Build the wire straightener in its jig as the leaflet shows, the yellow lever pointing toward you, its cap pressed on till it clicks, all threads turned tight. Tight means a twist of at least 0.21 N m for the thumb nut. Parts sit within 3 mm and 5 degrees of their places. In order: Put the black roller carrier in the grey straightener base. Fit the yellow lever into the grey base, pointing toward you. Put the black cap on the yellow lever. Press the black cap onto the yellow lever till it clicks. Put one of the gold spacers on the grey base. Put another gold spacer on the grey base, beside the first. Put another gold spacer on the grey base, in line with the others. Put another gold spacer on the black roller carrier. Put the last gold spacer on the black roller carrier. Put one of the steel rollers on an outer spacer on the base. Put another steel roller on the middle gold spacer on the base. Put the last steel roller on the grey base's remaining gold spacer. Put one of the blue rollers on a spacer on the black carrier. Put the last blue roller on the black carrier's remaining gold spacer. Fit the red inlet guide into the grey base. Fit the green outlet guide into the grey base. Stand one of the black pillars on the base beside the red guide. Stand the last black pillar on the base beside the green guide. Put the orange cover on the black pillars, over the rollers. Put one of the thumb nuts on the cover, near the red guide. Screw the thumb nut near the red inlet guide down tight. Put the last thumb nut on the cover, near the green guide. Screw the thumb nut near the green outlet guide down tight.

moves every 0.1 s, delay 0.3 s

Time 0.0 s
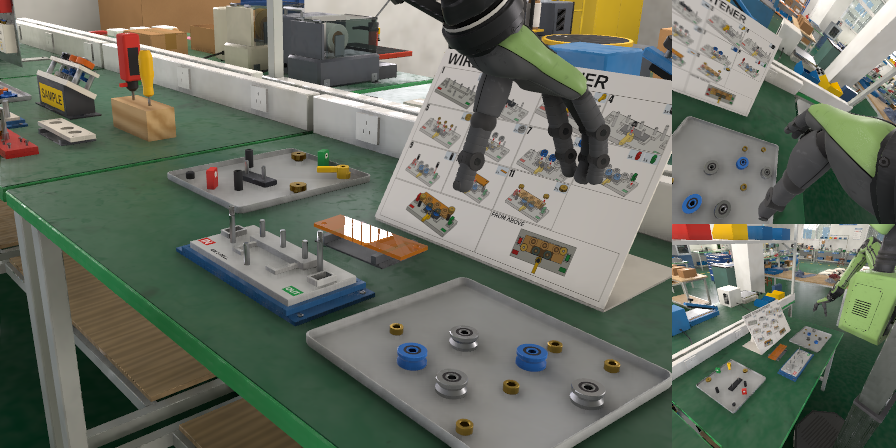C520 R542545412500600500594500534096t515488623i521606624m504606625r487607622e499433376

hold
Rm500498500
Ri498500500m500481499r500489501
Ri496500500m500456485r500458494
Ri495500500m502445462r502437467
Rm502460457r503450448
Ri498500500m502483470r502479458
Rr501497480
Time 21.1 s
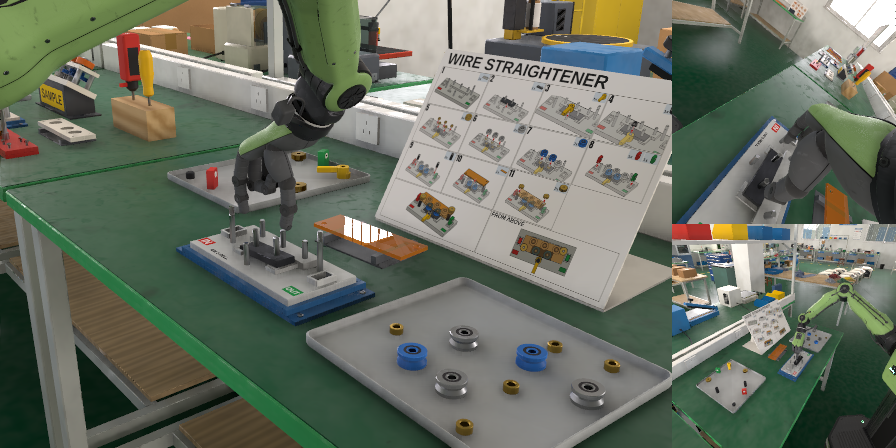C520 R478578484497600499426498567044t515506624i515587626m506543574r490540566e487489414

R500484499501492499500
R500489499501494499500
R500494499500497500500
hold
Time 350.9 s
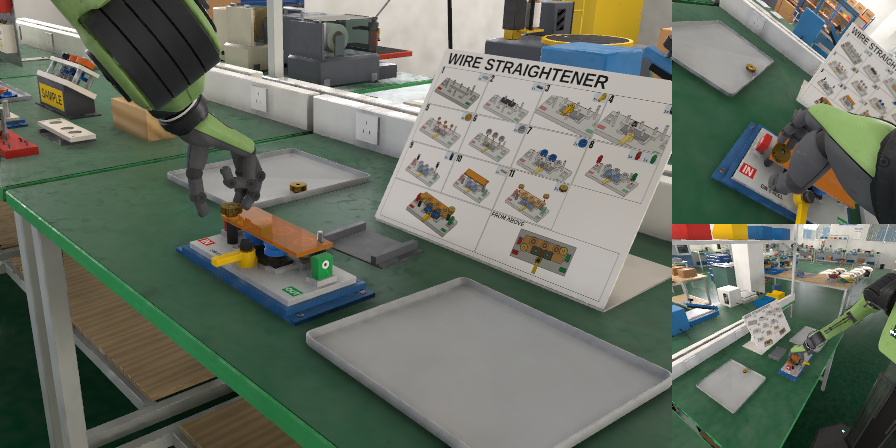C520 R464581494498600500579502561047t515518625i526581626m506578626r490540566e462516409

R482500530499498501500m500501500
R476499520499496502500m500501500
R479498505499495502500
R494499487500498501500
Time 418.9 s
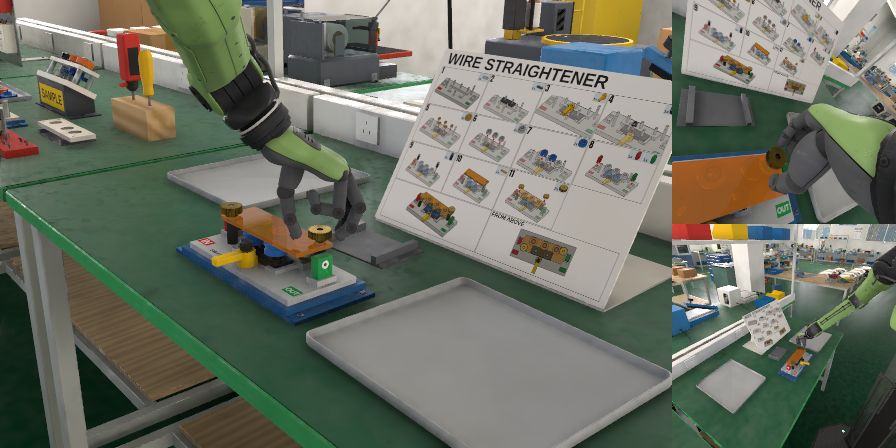C520 R496581474501600501600498504041t515518625i523575626m506574625r490540566e464492409

R494499475
R501501464
R504502462499501500500
R508501478499500499500m498490499
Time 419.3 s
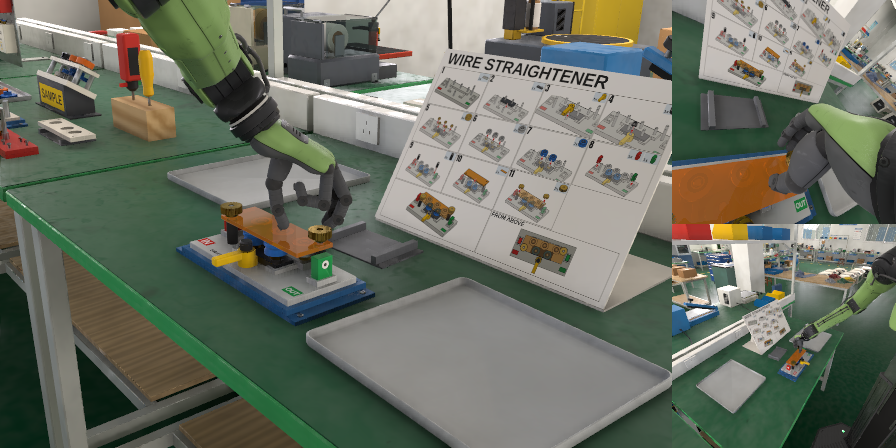C520 R492581479500600501600500502044t515519625i524575625m508579626r490540566e460498413

R512500502500499498500i498492500m500497500
R509500525i500498500m500500499
R502501536m500501500
R492500531500501501500
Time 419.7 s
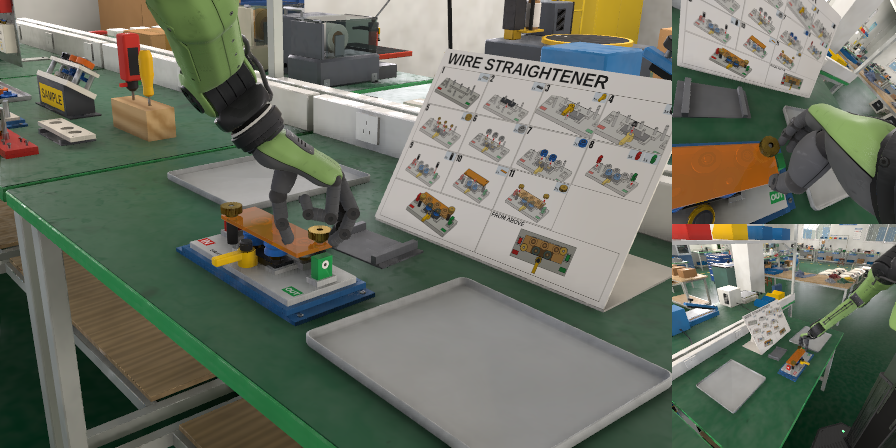C520 R494582468500600500600500503042t515519625i524577626m506575625r490540566e464490407

R485499517500501502500
R486499493
R493499474
R500500464500501500500
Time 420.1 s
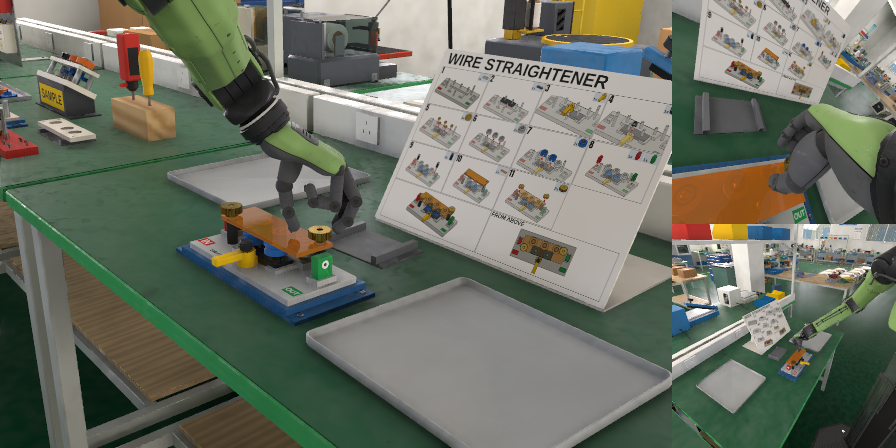C520 R494582480500600500600500502041t515519625i524575626m506575625r490540566e461497413

R504502462m498491498
R509501478499500499500m499489498
R512500502500499498500i498492499m500497499
R509500525i499498500m500501501
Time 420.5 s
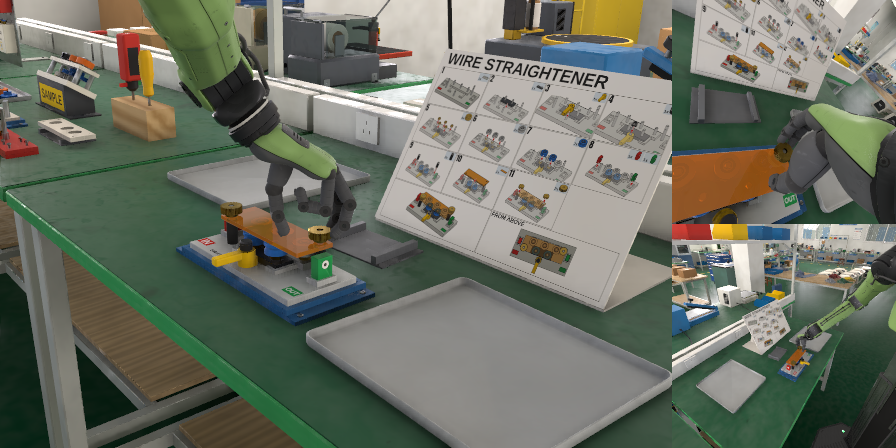C520 R493581472499600501600500502047t515519625i526582626m506580626r490540566e462493409

R501501536m500502501
R492500531499501501500i500501500
R485499517499501502500
R487499493
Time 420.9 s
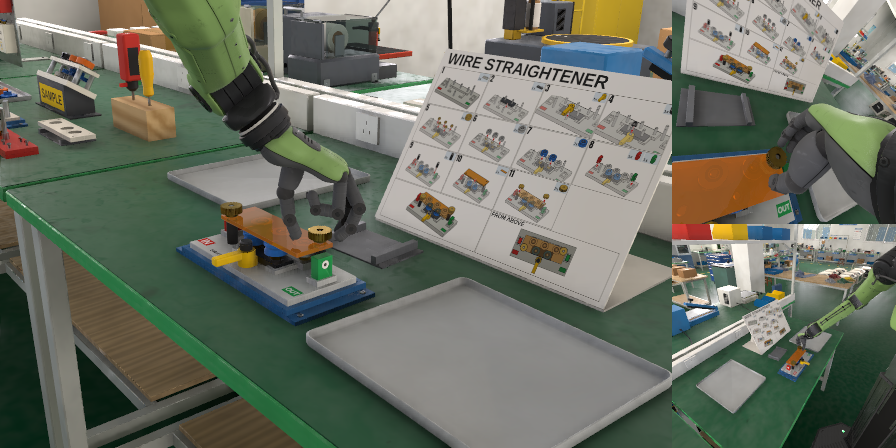C520 R496582474501600501600499503041t515518625i523575625m506575625r490540566e463493409

R494499474
R500500463500501500500m500499499
R504501462m498491498
R509501479500500499500i498495500m498490498
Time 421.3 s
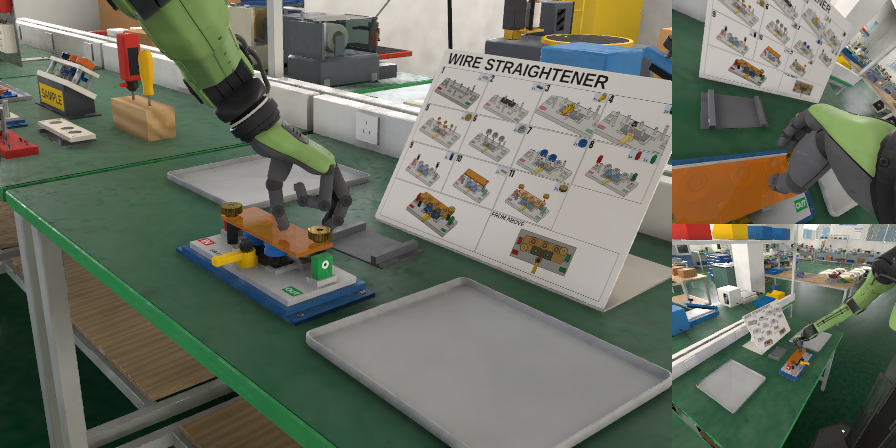C520 R492581479499600500600501503044t515519625i524575625m508580627r490540566e460498413

R512500503501498498500i498492500m499498500
R509500525i500498500
R501501536m501501500
R492500531499501501500
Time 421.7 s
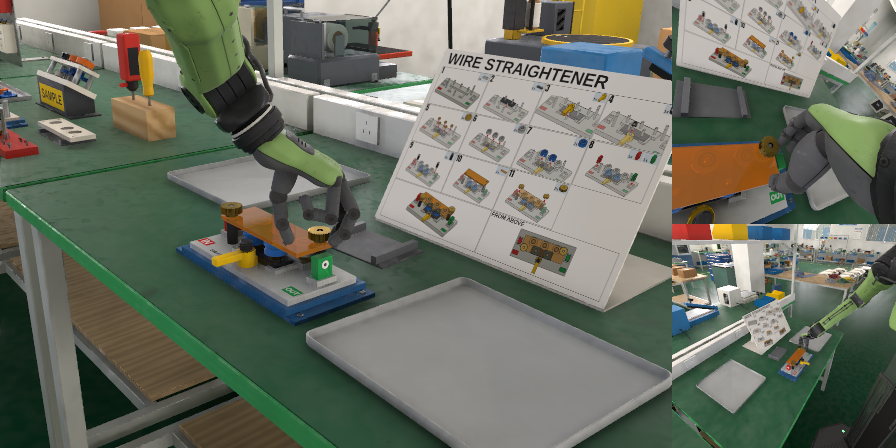C520 R494582468500600500600500502042t515518625i524577626m506575625r490540566e464490407

R485499517499502502500
R487499493
R493499474
R500500464
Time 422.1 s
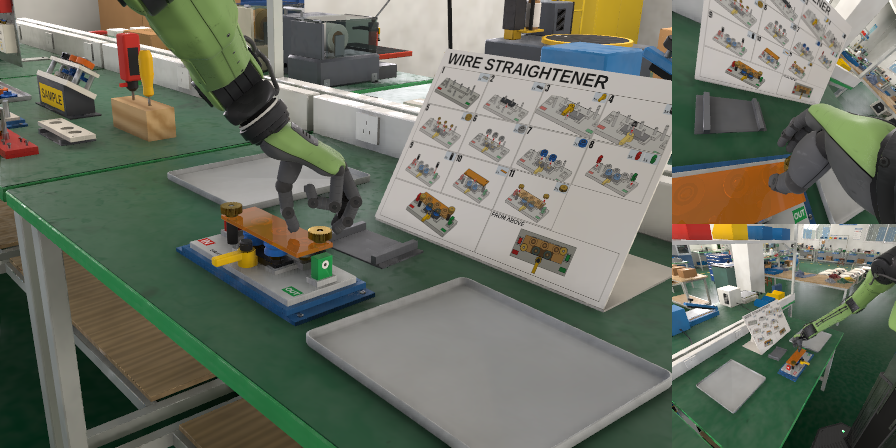C520 R494582480500600500600500503041t515519625i524575626m507575625r490540566e461497414

R504502462
R509501478500500499500m498489499
R512500502501499498500i498492499m499497500
R509500525i499498500m499500500
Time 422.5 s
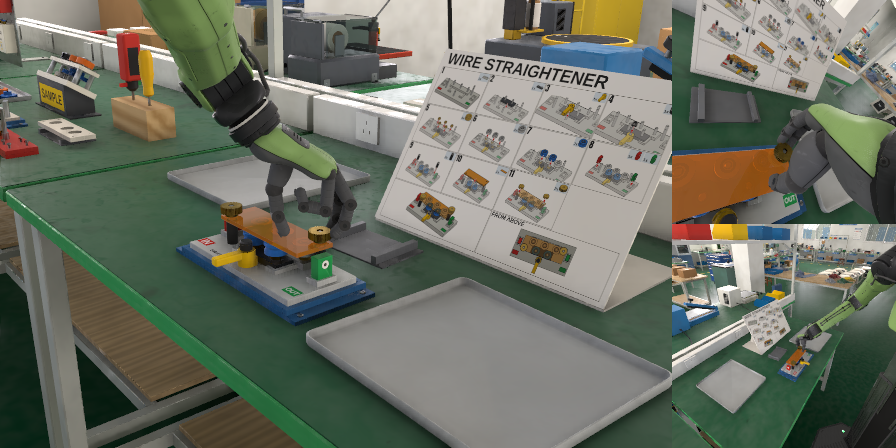C520 R493582472500600500600500503047t515519625i526582626m507580626r490540566e462494409

R501501536m500501500
R492500531499501501500i500501500m500501500
R485499517499502502500
R487499493
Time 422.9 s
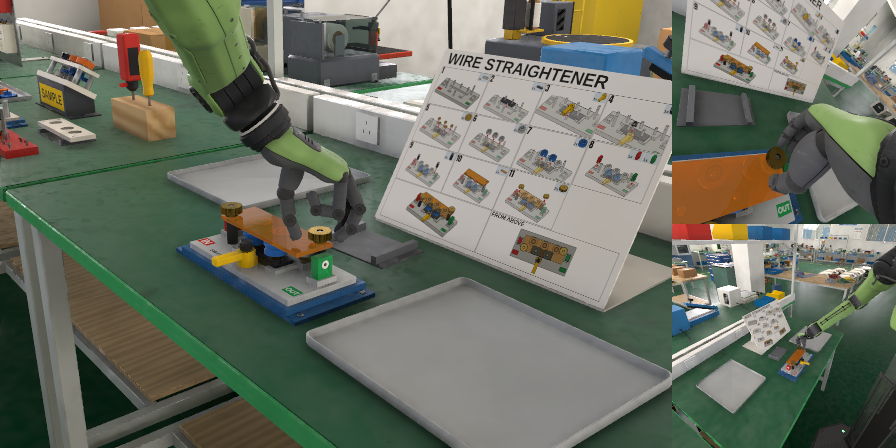C520 R496582474501600501600499504041t515518625i523575625m506574625r490540566e463492409

R494499474
R500500463
R504502462
R508501479500500499500m499490498
